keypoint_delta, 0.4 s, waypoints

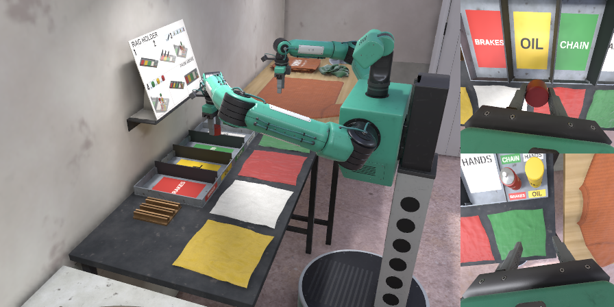R 229 697 1978, 0 100 0, 29 0 96, 63. L -85 723 1568, 0 100 -1, 49 1 87, 43. Base. Camera 922, -1 47 88, 100 3 0

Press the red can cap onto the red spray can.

R502501503499500499499500499 L502500503497499495501499503 B498456381
